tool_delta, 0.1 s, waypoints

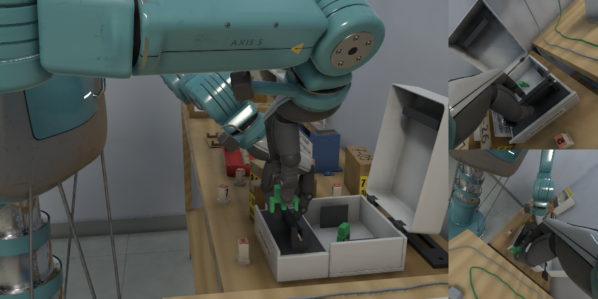R 68 229 567, 0 100 0, -14 0 99, 0, tips 16 36 124, 16 58 125, 7 45 63. L 98 348 754, 0 100 -1, -99 0 -13, 8, tips 15 -29 124, 16 -60 125, 7 -45 63. Base. Camera 422, 0 30 95, 100 2 0

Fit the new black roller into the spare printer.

R500501500499501501499t502512496i502488495m500500500 L500500500500500500504t500505500i500495500m500501501 B500500500
